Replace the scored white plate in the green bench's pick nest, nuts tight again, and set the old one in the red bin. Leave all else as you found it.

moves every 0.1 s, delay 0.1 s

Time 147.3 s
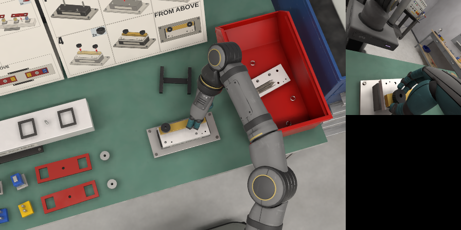C572 R523797345500600501443500418025t513520605i520558605m506558605e559757294

R500499500500505500500t500505500i500496500m500499500
R500500500500511500500t500502500i500496501
R500500500500528500500t500504499i499499500m499496499
R500499500500545500500t501514496i499495498m499491497
R501499500500558501500t502520493i498492497m499489496
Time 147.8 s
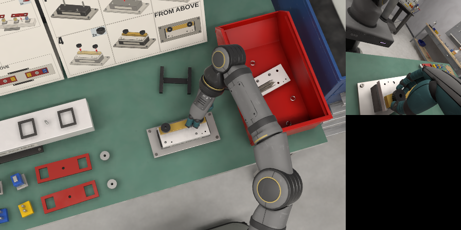C572 R522797345501600501431501427021t513522605i521556606m506557606e563755292

R500499500500560501500t503522492i498490496m500489495
R500499500500549501500t503523491i498489496m500489495e516469460
R500499500500535501500t503525490i498488496m500488495
R500499500500526501500
R500499500500522500500t502518494i499491498m500491497
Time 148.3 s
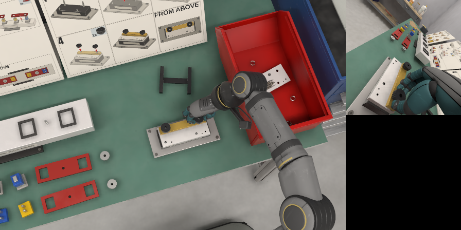C572 R523798345501600500400501496017t513525604i520555605m505555605e572741276

R500499500500521500500t502517494i499492498
R500499500500523500500
R500499500500535500500
R499499500500549500500
R499500500500559500500
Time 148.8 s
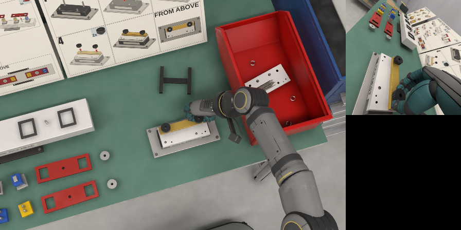C572 R523798345500600500406501534018t513524604i521555605m506555605e569733266

R500500500500561500500t502519493i498491497m499491496
R500500500500556500500t503522492i498490497m499490496
R500499500501549500500t503524491i498489496m499488495
R500499500501544500500t504525490i498488496
R500499500500543500500
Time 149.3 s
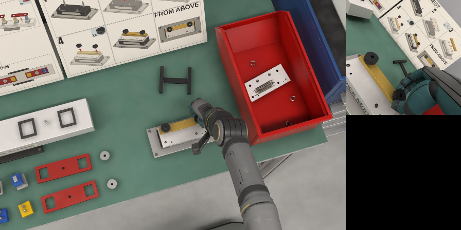C572 R522798345500600499465501594017t512524604i520555605m505555605e548723250

R500500501500543500500
R500499501500545499500
R500499501501551499500
R500499502501558499500
R501499502501562499500
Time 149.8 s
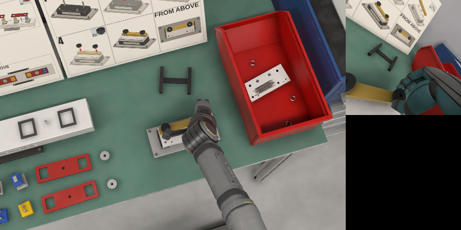C572 R522798345499600498532502595017t513525604i521555605m505555605e546723252

R501499502500564499500
R501499501500564499500
R501499501499564498500
R501500501499564498500
R501500501499564499500
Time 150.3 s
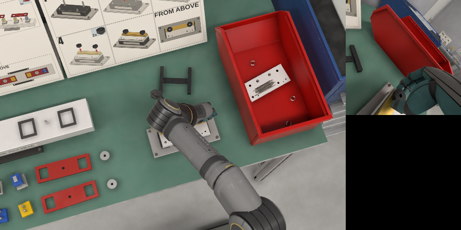C572 R522798345498600500596502527017t513525604i520555605m505555605e544732273

R502500500499564499500
R502500500499558499500e478533528
R501500500499539499500
R500499499499519499500
R501499499499506500500
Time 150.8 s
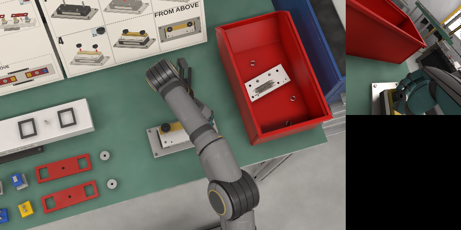C572 R522798345500600501582501443017t510525604i521554605m505555605e535746288

R501499500500500500500
hold
Rt508525490m500487494
hold
hold
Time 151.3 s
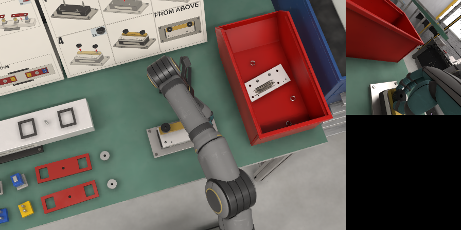C572 R522798345500600501580500440017t510525604i521554605m506555605e535747289

Rt509525490
R501500500500503500500
R501500500499506500500e491502500
R501500500499508500500e484503498
R501500500499509500500e479504497
R501501499500509500500t510525490i497488496e480504497
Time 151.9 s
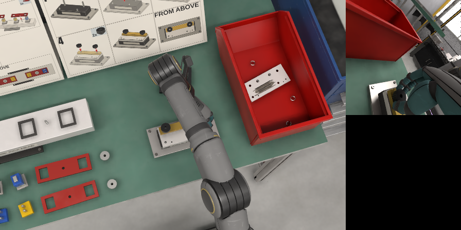C572 R522798345500600500576500435017t510524604i521554605m506555605e532748289

R501502499499507500500e482505497
R502503499499505500500e485505498
R502503499499504500500e486505498
R501500500500500500500e501500500
hold
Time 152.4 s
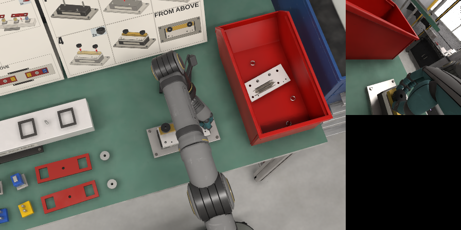C572 R522798345500600499570499429017t511523604i520553605m506554605e524750287

Rt510527490m498488496
hold
hold
R501499500t509523491i498490496m500490496
Rt504510498i499496499m501496499e494501498
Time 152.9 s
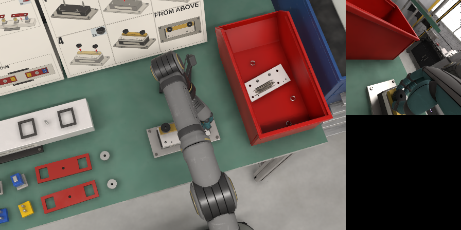C572 R522798345500600499571500430017t511524604i520553605m504554605e526749288

R501499499t500499500i500501500m501500500e485502496
R501495499500498500500t500499500m500501500e479503493
R500488500500488500500t500499500i500502500m500502500e482496488
R500479500500476500500t501499500i500502500m500503500e488486481
R500471500500465500500t501496500i500505500m500505500e495474473
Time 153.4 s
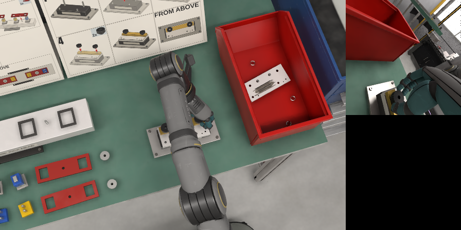C572 R523795345500600499577499436022t511521605i520555605m505556606e520749285

R500466500500458500500t501491499i500510500m500510499e501468467
R500462500501454500500t501487500i500515501m500514500e508465463
R500461500501452500500t501484500i500518500m500517500
R501461500501453499500t501482500i500519500m500518500
R500463500500455499500t501481499i500515500m500518500
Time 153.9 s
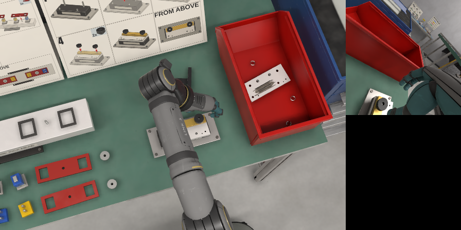C572 R522780345500600500600500497054t512507605i520573606m505573606e521736271

R500467500500461500500i499510500m500513500
R501473500500469500500i500507499
R501484500500481500500
hold
R500498501
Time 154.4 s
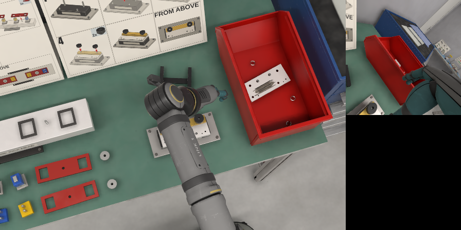C572 R523768345500600500590500545080t513490603i520588605m505589606e530727259

hold
hold
hold
hold
hold
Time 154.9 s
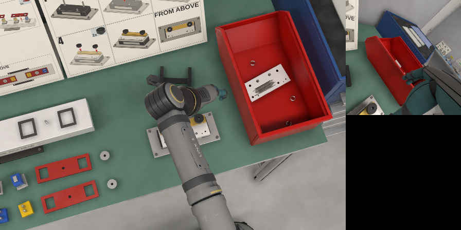C572 R522768345500600500589500545080t513490603i520589604m505589606e530727259

hold
hold
hold
hold
hold
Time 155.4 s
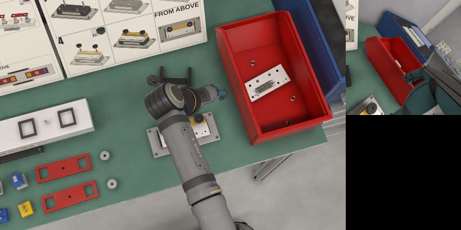C572 R522768345500600500589500545080t513490603i520589604m505589606e530727259

done
